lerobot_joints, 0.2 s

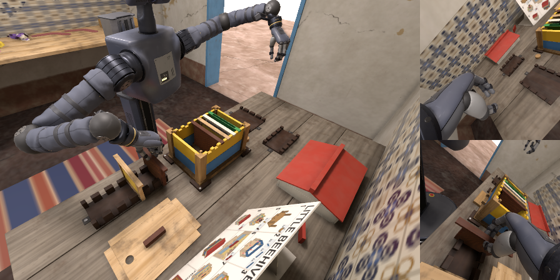R joints -39 60 53 132 107 -88 -48, 284 -344 124, 0 0 -100, 32 95 0, 13, tips 15 34 124, 24 61 125, 6 62 125, -10 40 65, -21 39 59. L joints 125 74 -105 94 110 -72 -14, 521 380 298, 0 0 -100, -82 57 0, 21, tips 15 -29 124, 23 -65 125, 7 -65 125, -10 -40 66, -21 -39 59. Torso joints 632. Base. Camera 667 -678 635, -31 67 -67, 89 45 4
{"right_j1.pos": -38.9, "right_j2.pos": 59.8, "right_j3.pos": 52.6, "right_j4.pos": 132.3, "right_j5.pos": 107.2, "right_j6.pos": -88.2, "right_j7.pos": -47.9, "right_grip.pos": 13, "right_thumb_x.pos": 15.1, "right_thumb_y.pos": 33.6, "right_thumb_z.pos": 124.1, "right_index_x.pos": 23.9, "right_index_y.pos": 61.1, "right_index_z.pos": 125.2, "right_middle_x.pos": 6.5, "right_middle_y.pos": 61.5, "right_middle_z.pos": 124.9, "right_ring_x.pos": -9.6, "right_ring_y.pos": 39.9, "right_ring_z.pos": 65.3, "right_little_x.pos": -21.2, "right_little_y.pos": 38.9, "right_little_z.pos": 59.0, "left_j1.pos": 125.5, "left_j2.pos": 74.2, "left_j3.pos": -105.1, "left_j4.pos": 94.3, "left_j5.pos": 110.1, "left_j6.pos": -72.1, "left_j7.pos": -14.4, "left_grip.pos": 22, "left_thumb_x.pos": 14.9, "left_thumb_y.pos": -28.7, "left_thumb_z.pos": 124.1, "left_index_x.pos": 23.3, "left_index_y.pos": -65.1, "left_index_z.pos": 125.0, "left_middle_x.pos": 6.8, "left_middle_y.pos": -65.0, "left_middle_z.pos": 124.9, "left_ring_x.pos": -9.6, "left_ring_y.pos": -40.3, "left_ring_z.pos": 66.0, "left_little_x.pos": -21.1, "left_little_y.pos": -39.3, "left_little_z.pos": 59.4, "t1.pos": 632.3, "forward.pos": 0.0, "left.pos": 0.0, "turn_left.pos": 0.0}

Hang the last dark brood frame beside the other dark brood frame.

{"right_j1.pos": -38.8, "right_j2.pos": 59.9, "right_j3.pos": 52.7, "right_j4.pos": 132.3, "right_j5.pos": 107.3, "right_j6.pos": -88.2, "right_j7.pos": -47.8, "right_grip.pos": 0, "right_thumb_x.pos": 15.9, "right_thumb_y.pos": 45.5, "right_thumb_z.pos": 120.6, "right_index_x.pos": 22.9, "right_index_y.pos": 55.1, "right_index_z.pos": 123.2, "right_middle_x.pos": 5.7, "right_middle_y.pos": 56.5, "right_middle_z.pos": 123.3, "right_ring_x.pos": -9.7, "right_ring_y.pos": 39.9, "right_ring_z.pos": 62.7, "right_little_x.pos": -20.1, "right_little_y.pos": 38.9, "right_little_z.pos": 56.5, "left_j1.pos": 125.5, "left_j2.pos": 74.2, "left_j3.pos": -105.1, "left_j4.pos": 94.3, "left_j5.pos": 110.1, "left_j6.pos": -72.1, "left_j7.pos": -14.4, "left_grip.pos": 22, "left_thumb_x.pos": 15.0, "left_thumb_y.pos": -28.9, "left_thumb_z.pos": 124.1, "left_index_x.pos": 23.3, "left_index_y.pos": -65.1, "left_index_z.pos": 125.0, "left_middle_x.pos": 6.7, "left_middle_y.pos": -64.7, "left_middle_z.pos": 124.8, "left_ring_x.pos": -9.6, "left_ring_y.pos": -40.3, "left_ring_z.pos": 66.1, "left_little_x.pos": -20.8, "left_little_y.pos": -39.3, "left_little_z.pos": 59.5, "t1.pos": 632.3, "forward.pos": 0.0, "left.pos": 0.0, "turn_left.pos": 0.0}
